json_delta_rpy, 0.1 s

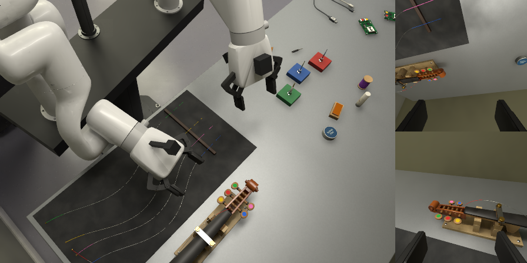R 630 -360 132, 94 8 -33, 8 -100 0, 89. L 668 -127 234, 45 -21 -87, 42 91 0, 89. Camera 768 -605 890, -22 42 -88, 83 55 5

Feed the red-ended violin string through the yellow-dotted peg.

{"right": {"position": {"x": -1.2, "y": -0.8, "z": 0.7}}, "left": {"position": {"x": -0.1, "y": -0.1, "z": 0.0}}}
